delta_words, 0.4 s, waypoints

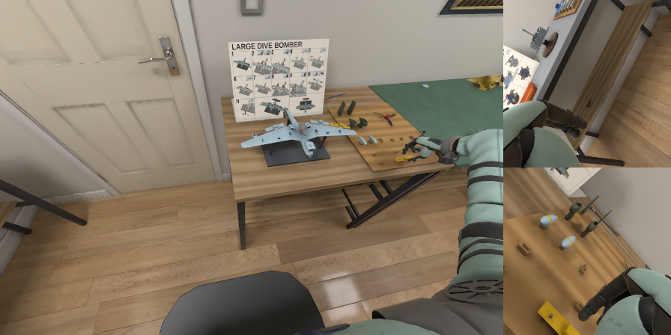R 598 482 427, -1 100 9, -18 -9 98, 12, tips 13 22 104, 13 57 106, 5 37 62. L -561 434 -103, 5 98 -21, 100 -4 3, 81, tips 13 10 103, 18 -89 104, 3 -90 105. Base. Camera 1338, 2 80 60, 100 -3 0

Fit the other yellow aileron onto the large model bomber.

R down 9 close 1t500500500i500500500m500500500 L right 0 tipaway 0 B500500500
